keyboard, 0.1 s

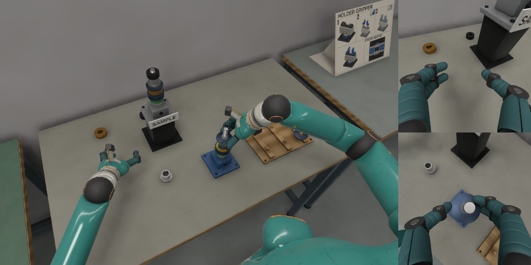R 100 664 510, -47 85 24, 32 -9 94, 44, tips 0 -31 145, 12 24 145, -12 35 147. L -240 732 485, 0 53 85, 100 0 0, 61, tips 0 40 146, 12 -39 147, -12 -38 147. Base. Camera 824, 2 78 62, 100 -3 0

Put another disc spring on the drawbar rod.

R> f12 x15
